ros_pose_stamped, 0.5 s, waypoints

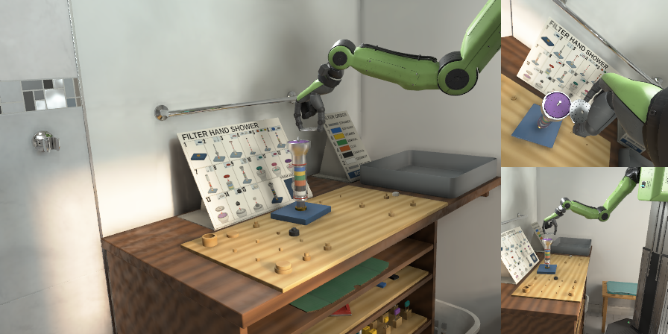R 608 -342 263, 0 0 -100, 85 -53 0, 35, tips 15 12 124, 15 79 126, 7 44 63, -10 43 56. Base. Camera 471 937 427, 24 -95 -21, -97 -23 -6
pose: {position: {x: 0.6085, y: -0.3422, z: 0.2631}, orientation: {x: -0.876, y: -0.483, z: -0.001, w: 0.001}}
gripper: {position: 0.0351}
thumb: {thumb_x: 0.0149, thumb_y: 0.0117, thumb_z: 0.1245}
index: {index_x: 0.0151, index_y: 0.0793, index_z: 0.1257}
middle: {middle_x: 0.0067, middle_y: 0.0443, middle_z: 0.0626}
ring: {ring_x: -0.0100, ring_y: 0.0428, ring_z: 0.0560}
base: {forward: 0.0000, left: 0.0000, turn_left: 0.000}

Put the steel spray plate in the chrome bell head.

pose: {position: {x: 0.6196, y: -0.3385, z: 0.2570}, orientation: {x: -0.868, y: -0.496, z: 0.000, w: 0.001}}
gripper: {position: 0.0196}
thumb: {thumb_x: 0.0151, thumb_y: 0.0233, thumb_z: 0.1236}
index: {index_x: 0.0161, index_y: 0.0679, index_z: 0.1246}
middle: {middle_x: 0.0067, middle_y: 0.0438, middle_z: 0.0632}
ring: {ring_x: -0.0099, ring_y: 0.0423, ring_z: 0.0561}
